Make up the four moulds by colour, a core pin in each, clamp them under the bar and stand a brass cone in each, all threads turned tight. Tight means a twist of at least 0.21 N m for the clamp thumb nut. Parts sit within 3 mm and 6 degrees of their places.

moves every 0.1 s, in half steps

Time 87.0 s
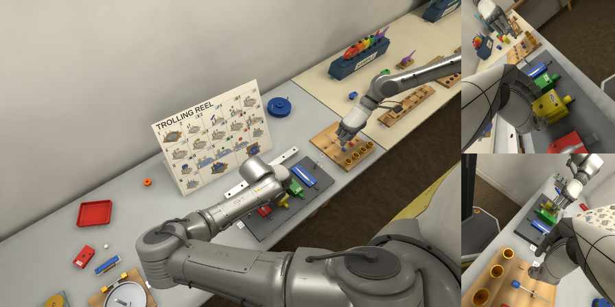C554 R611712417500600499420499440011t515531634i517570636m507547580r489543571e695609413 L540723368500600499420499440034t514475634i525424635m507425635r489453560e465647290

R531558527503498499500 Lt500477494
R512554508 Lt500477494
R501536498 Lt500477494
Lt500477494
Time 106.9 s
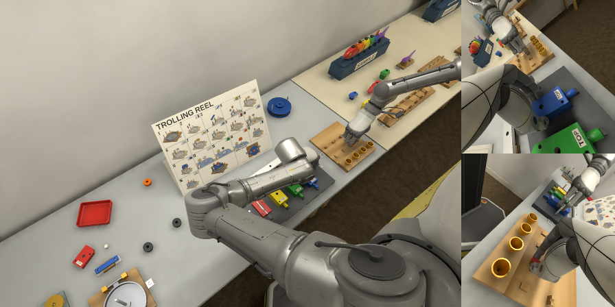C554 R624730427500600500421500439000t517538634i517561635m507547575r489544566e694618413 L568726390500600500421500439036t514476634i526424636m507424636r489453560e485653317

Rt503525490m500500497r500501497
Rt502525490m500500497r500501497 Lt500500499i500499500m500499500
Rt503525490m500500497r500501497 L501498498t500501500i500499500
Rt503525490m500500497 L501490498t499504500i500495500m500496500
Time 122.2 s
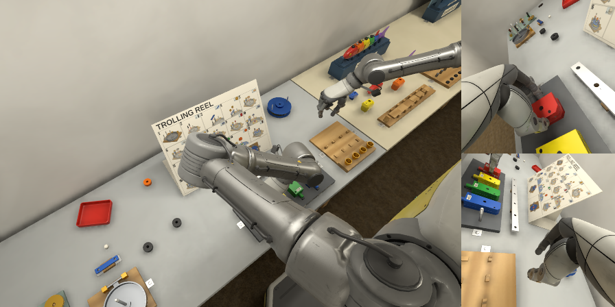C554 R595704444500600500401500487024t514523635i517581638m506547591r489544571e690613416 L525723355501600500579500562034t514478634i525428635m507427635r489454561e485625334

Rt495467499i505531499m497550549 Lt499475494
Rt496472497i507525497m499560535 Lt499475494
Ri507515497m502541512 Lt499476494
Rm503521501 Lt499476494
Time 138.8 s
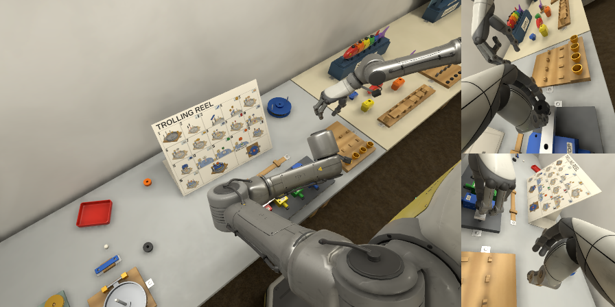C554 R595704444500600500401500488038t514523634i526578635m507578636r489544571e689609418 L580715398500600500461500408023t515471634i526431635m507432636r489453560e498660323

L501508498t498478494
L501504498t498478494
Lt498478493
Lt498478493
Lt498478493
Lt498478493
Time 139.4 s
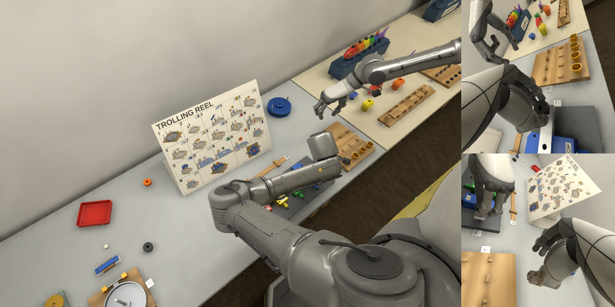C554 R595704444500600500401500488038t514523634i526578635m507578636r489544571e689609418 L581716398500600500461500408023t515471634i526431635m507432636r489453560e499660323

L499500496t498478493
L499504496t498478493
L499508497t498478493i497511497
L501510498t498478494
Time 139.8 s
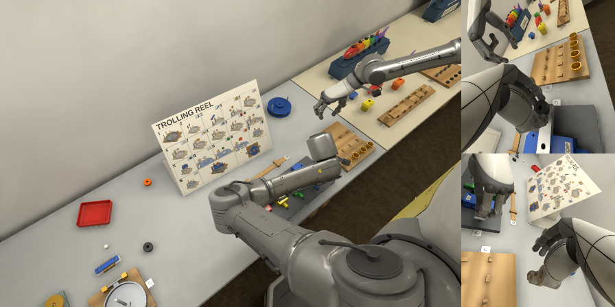C554 R595704444500600500401500488038t514523634i526578635m507578636r489544571e689609418 L580718398500600500461500408023t515471634i525431635m507432636r489453560e499661322

L501508498t498478494i498511497
Lt498478494
Lt498478493i499510497
Lt498477493
Lt498477493
L499500497500504500500t498478493
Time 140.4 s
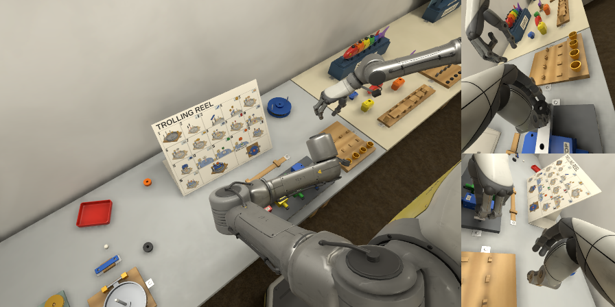C554 R595704443500600500401500488038t514523634i526578635m507578636r489544571e689609418 L581718398500600500461500408024t515472634i526432635m507432636r489453560e499662322

L499500497500514500500t498478493
L499500497500528500500t498478493
L501498496500550500500t498478493e471432539
L501500496500568500500t498478493
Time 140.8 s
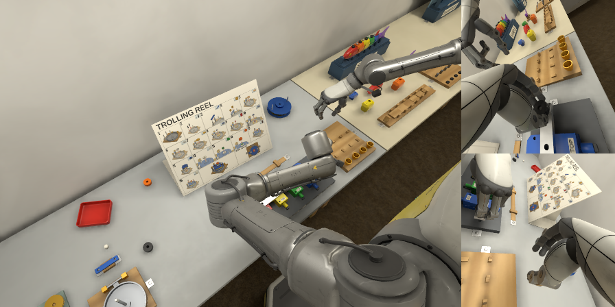C554 R595704443500600500401500488038t514523634i526578635m507578636r489544571e689609418 L581718398500600500442500419023t515472634i526432635m507432636r489453560e495654326

L501500496498578499500t498478493
L500498494498578499500t498478493
R501498496500498500500 L499498496500570500500t498478493e533368580
L497498497500562500500t497478493e542414558
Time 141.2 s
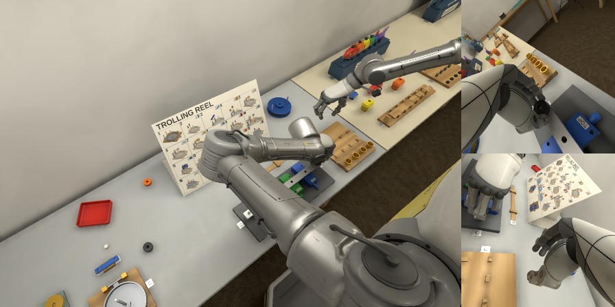C554 R595704444500600500401500488038t514523634i526578635m507578636r489544571e689609418 L581719398500600500408500462024t515472634i526432635m507432635r489453560e496627342

R499496496 L497496497500548500500t497478494
L499496496498534499500t497478494
L499496496498518499500t497478494
Lt497478494
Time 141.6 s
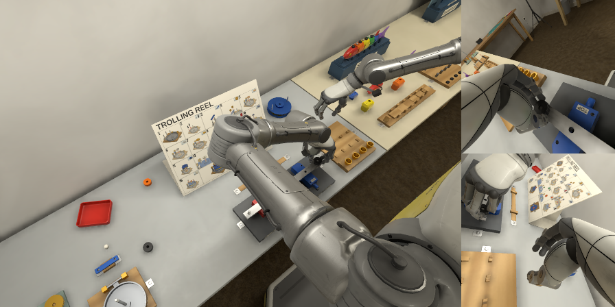C554 R595704444500600500401500487038t514523634i526578635m507578636r489544571e688609418 L581718398501600500401501487023t515471634i526431635m507431636r489453560e500624345

Lt497479493
Lt497479493i498511496
Lt497483495i498509497m500509496
L499496496499500502500t499493499i499503499m500503499
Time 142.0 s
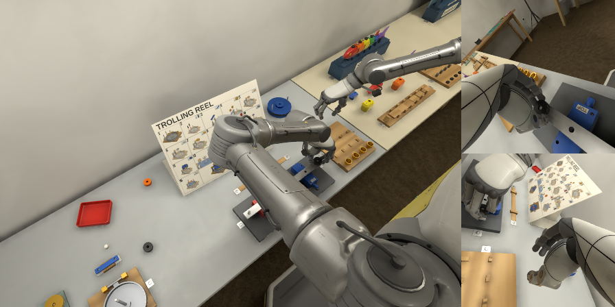C554 R595704444500600500401500487038t514523634i526578635m507578636r489544571e689609418 L581718398500600500401500487024t515471634i526431635m507431636r489453560e500624345

Lt500500501i500499500m500499500
Lt500501500
hold
Lt500501499i500499500m500499500
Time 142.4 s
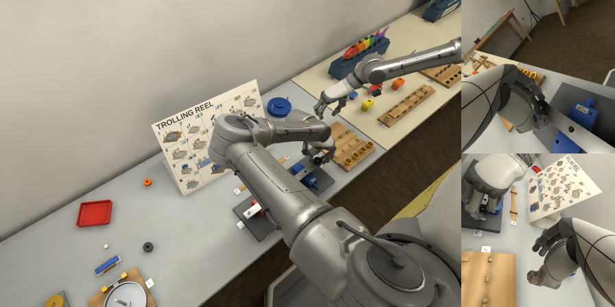C554 R595704444500600500401500487038t514523634i526578635m507578636r489544571e689609418 L581718398500600500401500487028t515473634i526429636m507429636r489453560e500623346

L501494496t500502500i500498500m500498500
L501488496t499505500i500493500m500492499r500501503
L499480497t499506500i500493500m500492499r500501505
L499468497t499503500r500501506e495478503
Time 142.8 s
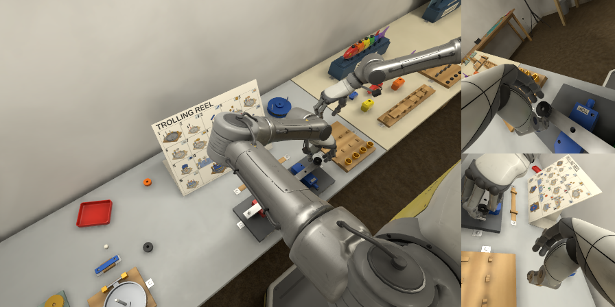C554 R595704444500600500401500487038t514523634i526578635m507578636r489544571e689609418 L580715398500600500401500487040t514478634i526422636m507421635r489454564e500622346

L501456496m500499500r500501506e494468504
L501460496t500499500r500502505e495474503
L501472496r500502504
L499486496
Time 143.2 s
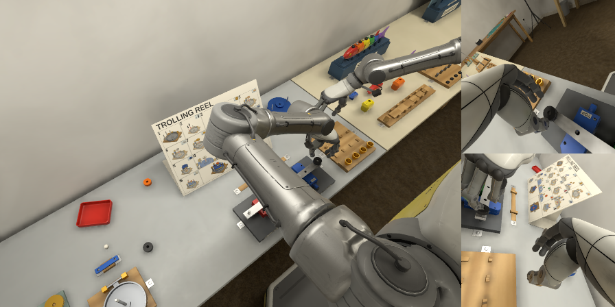C554 R595704444500600500401500487038t514523634i526578635m507578636r489544571e689609418 L581708398500600500401500487040t514478634i526421636m507421635r489456570e498616346

L499494496
Lr500500501
hold
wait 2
Le496522492
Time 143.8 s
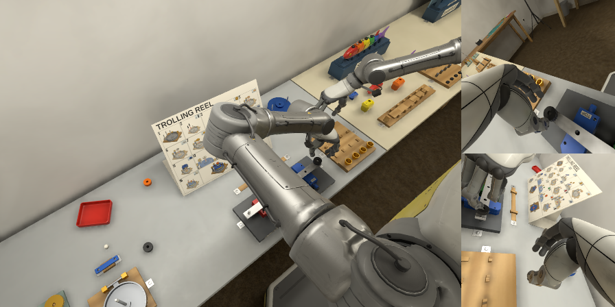C554 R595704444500600500401500487038t514523634i526578635m507578636r489544571e689609418 L581708398500600500401499487040t514478634i526421636m507421635r489457571e498615346

Le488554479
Le485582468
Le491592463
Le501594463
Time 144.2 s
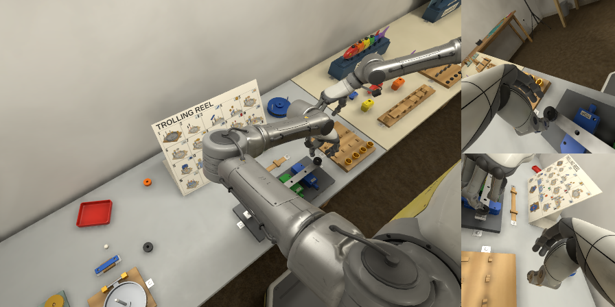C554 R595704444500600500401500487038t514523634i526578635m507578636r489544571e689609418 L581708398500600500401500487040t514478634i526421636m507421635r489456571e495630340

Le512594464
Le520592462
Le527584467
Le523552480
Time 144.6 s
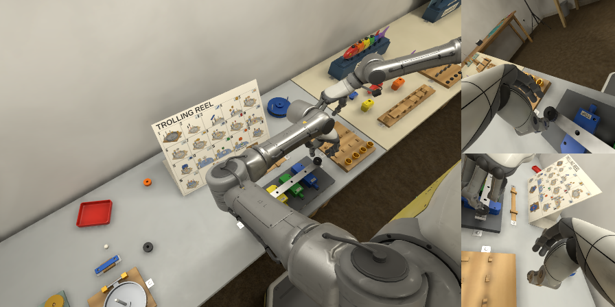C554 R595704444500600500401500487038t514523634i526578635m507578636r489544571e689609418 L581708398500600500401500487040t514478634i526421636m507421635r489456571e498649332

hold
hold
hold
R497500489500484500500i500501500m500501500 L485498489501494498500t500502500i500498500m500498500
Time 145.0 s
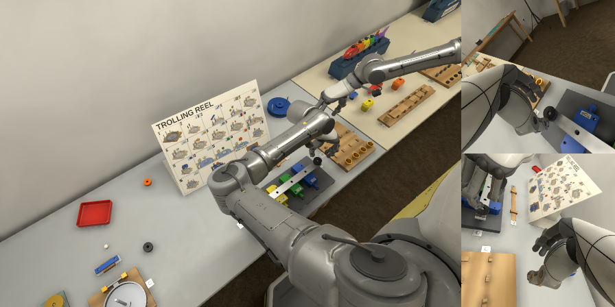C554 R595704443500600500401500486038t514523634i526578635m507578636r489544571e688609418 L580708398500600500401500487040t514478634i526421636m507421635r489456571e499652331

R494500479500466500500 L463498478501484498500
R490500472500454500500 L430500463502472501500m500498500
R489500469501446498500 L405500451500462500500
R487502462501434498500e454528519 L392500442500456500500
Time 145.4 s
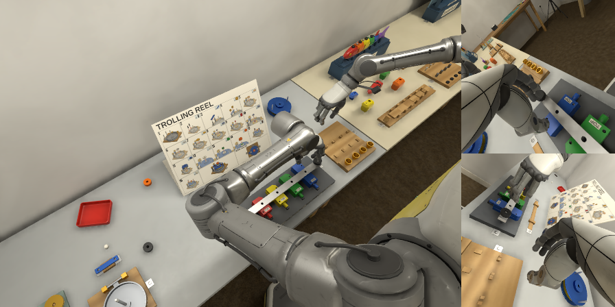C554 R593705438500600501413500451039t514523634i526579635m507579636r489544571e684612419 L564708390500600500407500464044t514479634i526419636m507419635r489456571e487655318

R486502460500422500500e445526522 L389502439500454500500
R486502458500416500500 L389504441500454500500
R489504456499416497500 L387502441500454500500
R488504458499416497500 L387502441500454500500
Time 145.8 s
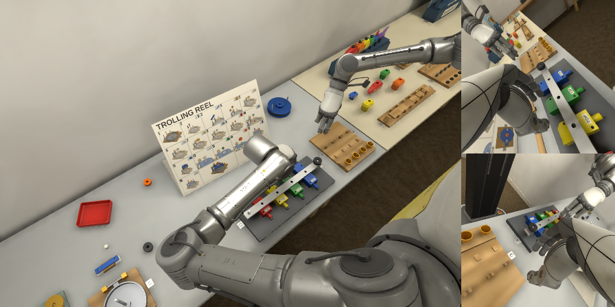C554 R591706429499600500457500410039t514523634i526579635m507579636r489544571e673618424 L540709378500600501424501435044t514479634i526419636m507419635r489456571e474659292

R486504458501416498500 L389502441498454499500
R487504456501416498500e421518517 L387502441497454501500
R487504456501416498500e420512514 L387502441499454502500
R486504458501416498500 L387504441499454502500
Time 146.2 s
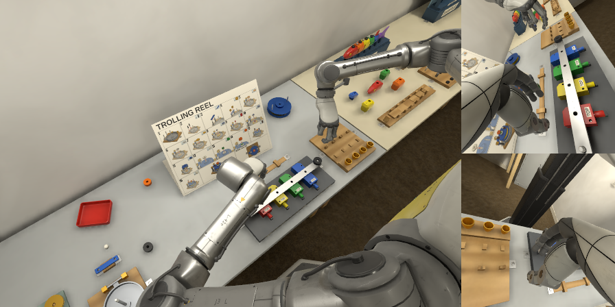C554 R588707420499600500519500402039t514523634i526579635m507579636r489544571e659622427 L515709365500600500451500413044t514479634i526419636m507419635r489456571e468658266

R488504458501416498500 L387504441500454500500
R489504456503416499500 L389502441500454500500
R489504456503416499500 L391502442499452502500
R486504458503416499500e430508501 L389502441499452502500
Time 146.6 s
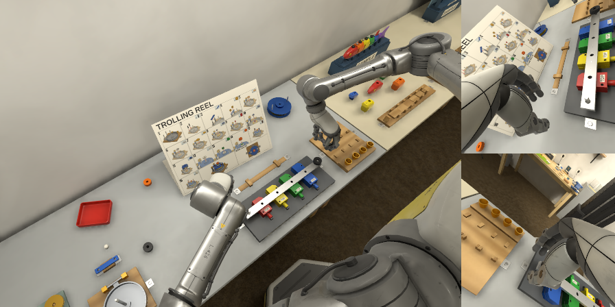C554 R585708411499600500573500432039t514523634i526579635m507579636r489544571e645625428 L491710353501600500485500401044t514479634i526419636m507419635r489456571e467654244

R486506458501416498500e431506499 L389502441499454502500
R486506458501416498500e435500498 L388502443499454502500
R490504459502420501500e433482500 L390502444499454502500
R491502463502430501500e437478499 L390502444499454502500
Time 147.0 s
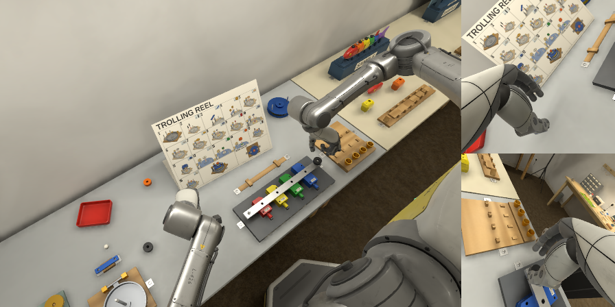C554 R582710403500600500599500486039t514523634i526579635m507579636r489544571e631624428 L466710341501600500519500402044t514479634i526419636m507419635r489456571e469650229

R493502468500442500500e442474498 L390502444499452502500
R495502475500452500500e454478498 L390502444500452500500
R498502480500460500500 L390502444499454502500
R500502487500476500500 L394508445499456502500
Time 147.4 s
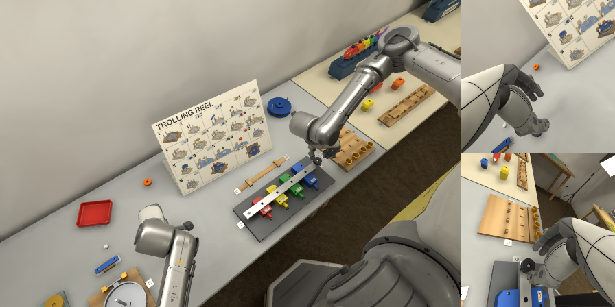C554 R580710398500600500598500520039t514523634i526579635m507579636r489544571e622620427 L441711329501600500551500414044t514479634i526419636m507419635r489456571e472648221

R501500496500492500500 L405520451499458502500
L433544466499470502500
L464564482499484502500
L487562494499492502500
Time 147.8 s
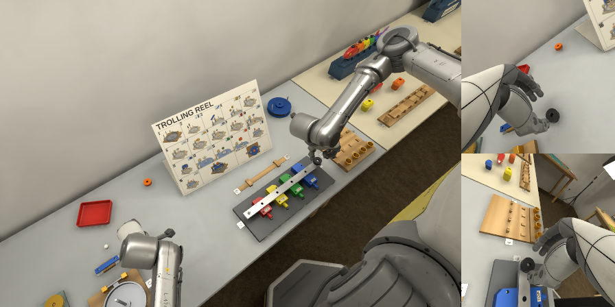C554 R580710398500600500598500522039t514523634i526579635m507579636r489544571e621620427 L428721322501600500567500425044t514479634i526419636m507419635r489456571e475653221

L500548500
L506526500
L506508500
hold
